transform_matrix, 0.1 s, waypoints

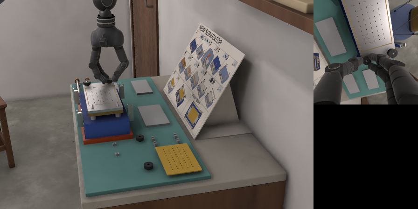R 655 121 136, 0 0 -100, -95 30 0, 13, tips 0 -18 176, 15 17 178, -15 17 178. Base. Camera 577 -1286 650, 15 90 -41, 98 -18 -2
matrix: -0.301 -0.953 -0.004 0.655 -0.953 0.301 0.002 0.121 -0.001 0.005 -1.000 0.136; gripper: 0.013; thumb: 0.000 -0.018 0.176; index: 0.015 0.017 0.178; middle: -0.015 0.017 0.178
base: 0.000 0.000 0.000

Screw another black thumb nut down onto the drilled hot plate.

matrix: -0.535 -0.845 -0.006 0.654 -0.845 0.535 -0.001 0.120 0.005 0.005 -1.000 0.136; gripper: 0.000; thumb: 0.000 -0.010 0.173; index: 0.015 0.012 0.176; middle: -0.015 0.011 0.176
